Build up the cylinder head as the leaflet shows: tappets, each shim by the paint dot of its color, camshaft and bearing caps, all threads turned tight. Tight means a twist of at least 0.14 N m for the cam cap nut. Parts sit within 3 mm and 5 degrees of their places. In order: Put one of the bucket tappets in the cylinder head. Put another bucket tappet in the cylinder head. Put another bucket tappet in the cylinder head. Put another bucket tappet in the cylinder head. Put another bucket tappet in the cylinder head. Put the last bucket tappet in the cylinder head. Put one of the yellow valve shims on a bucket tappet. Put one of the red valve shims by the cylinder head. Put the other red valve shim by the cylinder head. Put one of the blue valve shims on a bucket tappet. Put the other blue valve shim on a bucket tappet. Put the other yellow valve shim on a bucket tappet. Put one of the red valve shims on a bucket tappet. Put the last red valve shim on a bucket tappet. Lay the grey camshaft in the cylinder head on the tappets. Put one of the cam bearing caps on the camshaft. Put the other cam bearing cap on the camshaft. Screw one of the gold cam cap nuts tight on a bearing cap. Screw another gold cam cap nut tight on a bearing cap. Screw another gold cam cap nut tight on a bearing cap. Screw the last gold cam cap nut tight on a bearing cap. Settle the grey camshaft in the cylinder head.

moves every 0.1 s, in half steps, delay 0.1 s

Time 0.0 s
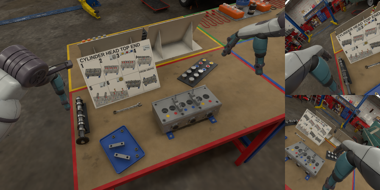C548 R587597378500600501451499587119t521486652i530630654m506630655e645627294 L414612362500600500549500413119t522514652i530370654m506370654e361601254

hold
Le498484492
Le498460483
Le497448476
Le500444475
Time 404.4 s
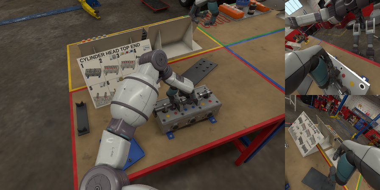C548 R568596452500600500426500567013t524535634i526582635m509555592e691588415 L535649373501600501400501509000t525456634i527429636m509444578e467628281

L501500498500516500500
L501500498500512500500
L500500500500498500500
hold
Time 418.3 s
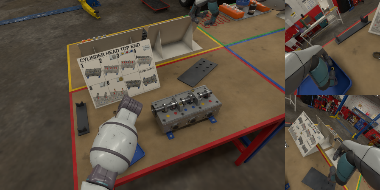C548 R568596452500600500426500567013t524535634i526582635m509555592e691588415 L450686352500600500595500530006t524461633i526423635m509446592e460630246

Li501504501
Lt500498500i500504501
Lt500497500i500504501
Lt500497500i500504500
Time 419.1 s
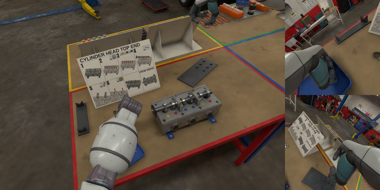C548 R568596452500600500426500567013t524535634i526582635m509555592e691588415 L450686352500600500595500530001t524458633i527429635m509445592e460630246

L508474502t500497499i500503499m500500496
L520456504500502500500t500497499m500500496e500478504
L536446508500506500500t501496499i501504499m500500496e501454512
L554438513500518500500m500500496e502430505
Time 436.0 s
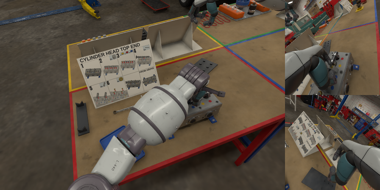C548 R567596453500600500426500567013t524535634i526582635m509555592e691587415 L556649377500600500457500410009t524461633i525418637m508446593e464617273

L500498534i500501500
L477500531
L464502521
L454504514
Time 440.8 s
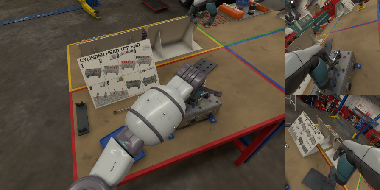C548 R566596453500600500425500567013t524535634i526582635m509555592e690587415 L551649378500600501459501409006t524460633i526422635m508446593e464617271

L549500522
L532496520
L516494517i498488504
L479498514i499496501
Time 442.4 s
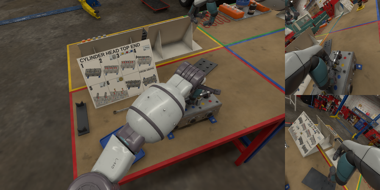C548 R567596452500600500425500567013t524535634i526582635m509555592e691587415 L552650380500600500458500409004t524461633i527427634m508446593e464617273

L501496498i499491502
L497492501i500496501
L493488501i500502500
L493484501
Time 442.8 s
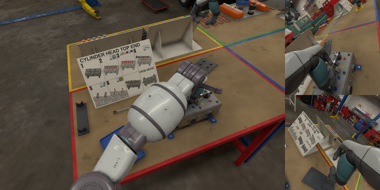C548 R569596452500600500426500567013t524535634i526582635m509555592e691587415 L552648380500600500456500410008t524461633i526420636m508446593e465616273

L497486501
L502490501
L502496501
hold
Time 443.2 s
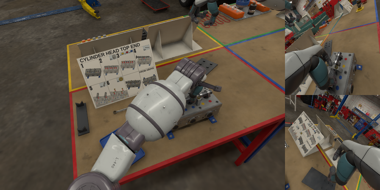C548 R568596452500600500426500567013t524535634i526582635m509555592e691587415 L551646380500600500457500410007t524461633i526422636m508446593e464616273

hold
L511500501
L523500503
L519500503
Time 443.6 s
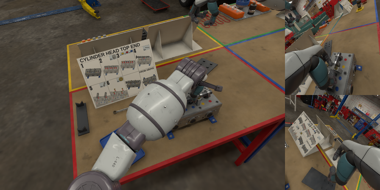C548 R568596452500600500426500567013t524535634i526582635m509555592e691587415 L553646380500600500457500410007t524461633i526422636m508446593e465615274

hold
L500506500
L498512499
L498514499
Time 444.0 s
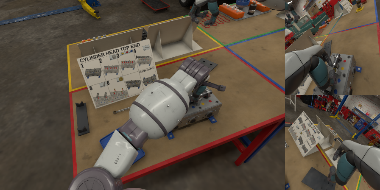C548 R568596452500600500426500567013t524535634i526582635m509555592e691587415 L555647380500600500457500410007t524461633i526422636m508446593e465616275

L500514500
L500510500
L500506500
hold
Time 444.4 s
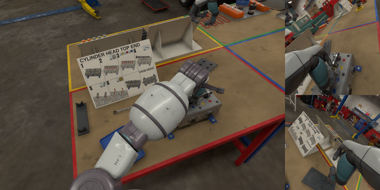C548 R568596452500600500426500567013t524535634i526582635m509555592e691587415 L555649380500600500457500410007t524461633i526422636m508446593e465617275

L500502500
hold
hold
L503500499498502499500t500499500i500502500
L505500498498504499500t500496500i501506500
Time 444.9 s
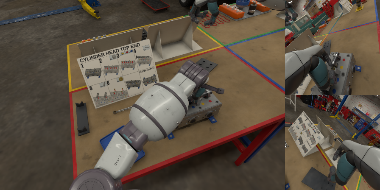C548 R568596452500600500426500567013t524535634i526582635m509555592e691587415 L555649380500600500456500410007t524461633i526422636m508446593e465617275

L505500498500506500500e500494500
Lt500496500i501506500
L500498500500504500500t500501500i501506500
L499500502500504500500i500506500
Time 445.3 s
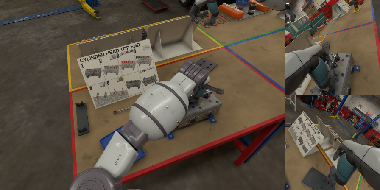C548 R568596452500600500426500567013t524535634i526582635m509555592e691588415 L556649380500600500453500412000t524458634i527428636m508446593e465617275

L500502500500504500500t500498498i500504497
L498502499500504500500t500496498m500500498
L498500499500504500500t500493498i501506496m500500496
L498500499500504500500
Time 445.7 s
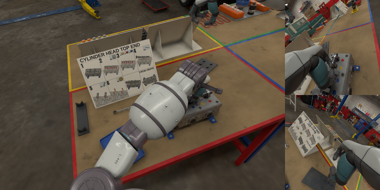C548 R568596452500600500426500567013t524535634i526582635m509555592e691588415 L556649380500600500450500413000t524458633i527429636m508445592e465617276

L500500500500504500500i501508497m500500496
L500500500500504500500t501493497i502509496
L500502500500504500500m500500498
L500502500500504500500t501492496i502509495m500500497
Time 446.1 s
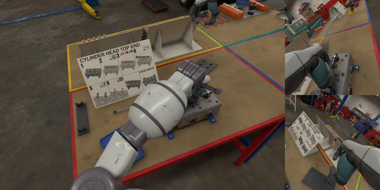C548 R568596452500600500426500567013t524535634i526582635m509555592e691588415 L555649380500600500448500415000t525457634i527430636m508445587e465618276

L500502500500504500500t500491496m500500497
L501502498500504500500i501510495m500500497
L501502498500504500500t500490495i502511494
L500502500500504500500
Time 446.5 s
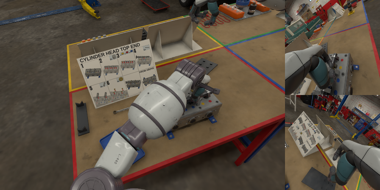C548 R568596452500600500426500567013t524535634i526582635m509555592e691588415 L556649380500600500445500416000t525457634i527430636m508445584e465618276

L500502500500504500500t501489495
L501502498500504500500i502512493
L501502498500504500500t501488494i502513493
L501502498498504499500i502513492
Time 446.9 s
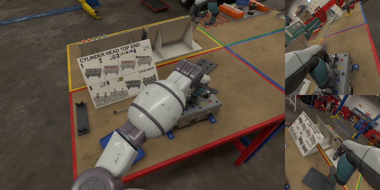C548 R568596452500600500426500567013t524535634i526582635m509555592e691588415 L555649380500600500442500418000t525457633i527430636m508445583e465619276

L500502500500504500500
L500502500500506500500t501487494i503514492m500500499
Lt501486493
L500502500500504500500i503515491
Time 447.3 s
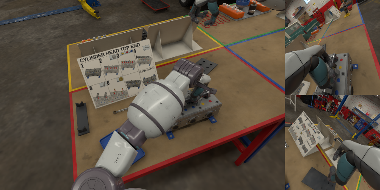C548 R568596452500600500426500567013t524535634i526582635m509555592e691588415 L555649380500600500440500420000t525457633i527430636m508445583e465619277

L501502498500504500500
L501502498500504500500t501485492i503516490m500500499
L500502500500504500500
L501502498500504500500t501484491i503517489m500499499
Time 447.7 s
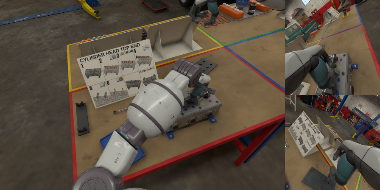C548 R568596452500600500426500567013t524535634i526582635m509555592e691588415 L555649380500600500437500422000t525457633i527430636m509445582e465620277

L503502499500504500500
L503502499500504500500t501483491i502518489m500499499
L501502498500504500500
L501502498500504500500t502481490i501518489m500500499
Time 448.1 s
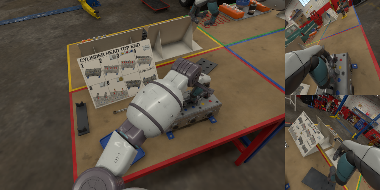C548 R568596452500600500426500567013t524535634i526582635m509555592e691588415 L556649380500600500435500424000t524457634i529430636m508444581e465620277

L499502502500504500500
Lt504480489i504520488m500500498
hold
L496502503500502500500
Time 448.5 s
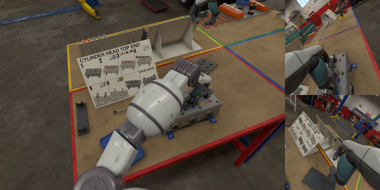C548 R568596452500600500426500567013t524535634i526582635m509555592e691588415 L556649380500600500433500425000t523457634i527430637m509444580e466621278

hold
hold
L496502503500502500500
hold
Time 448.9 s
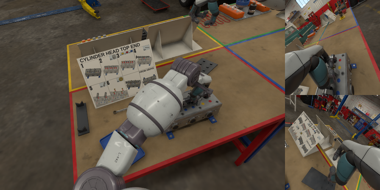C548 R568596452500600500426500567013t524535634i526582635m509555592e691588415 L556649380500600500432500426000t523457634i527430637m509444579e466621278

L498502504500502500500
hold
hold
hold
L497502501500508500500
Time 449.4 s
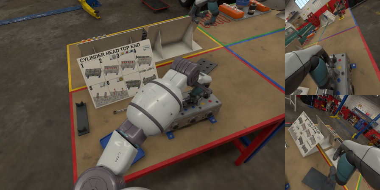C548 R568596452500600500426500567013t524535634i526582635m509555592e691588415 L556649380500600500431500427000t523457634i527430637m509444579e466621278

L499502502500518500500
L499502502500522500500
L499502502500522500500e502504508
L499502502500522500500
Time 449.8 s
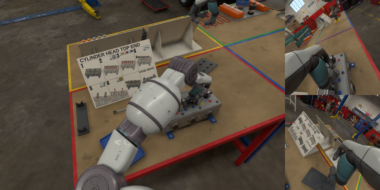C548 R568596452500600500426500567013t524535634i526582635m509555592e691588415 L556649380500600500424500435000t524457634i527430637m509444579e466623280

L501502503500522500500
L502504501500522500500
L500504500500522500500
L500504500500516500500
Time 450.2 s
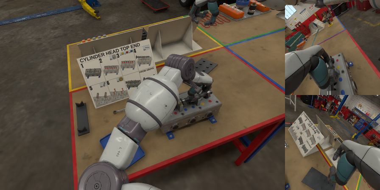C548 R568596452500600500426500567013t524535634i526582635m509555592e691587415 L556649380500600500415500448000t526457634i527430637m509444579e467624282

L500504500500510500500
L500504500500510500500
L500500500500500500500
hold
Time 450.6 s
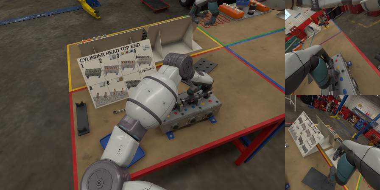C548 R568596452500600500426500567013t524535634i526582635m509555592e691587415 L556649380501600500410501456000t527458634i527430637m509444579e468626284

Lt499479487
hold
hold
L500500500500508500500
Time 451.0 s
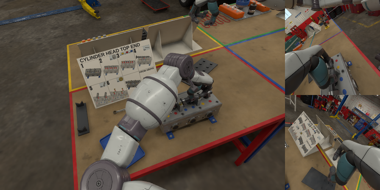C548 R568596452500600500426500567013t524535634i526582635m509555592e691587415 L556649380500600500411501454000t526458634i527430637m509444579e468626284

L500500500500516500500
L500500500500520500500
L500500500500520500500
L500500500500520500500
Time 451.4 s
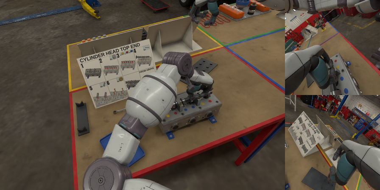C548 R568596452500600500426500567013t524535634i526582635m509555592e691587415 L556649381501600500407501464000t526457634i527430637m509444579e469627286

L501500498500520500500
L501502498500518500500
L501502498500518500500e505498512
hold
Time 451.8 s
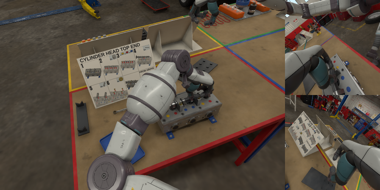C548 R568596453500600500426500567013t524535634i526582635m509555592e691587415 L556649381501600501403501477000t526457634i527430637m509444579e470629289

L499502497499504502500
hold
hold
L500500500500498500500t500489494i502511494
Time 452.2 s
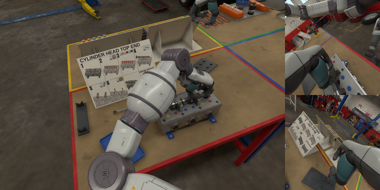C548 R568596452500600500426500567013t524535634i526582635m509555592e691587415 L556649381501600500402501481000t526457634i527430637m509444579e470628290

L500500500500496500500t501500500i500501500
L500498500500496500500t500501500i500499500
L500500500499496502500
L500500500499494502500t500502500i500498500
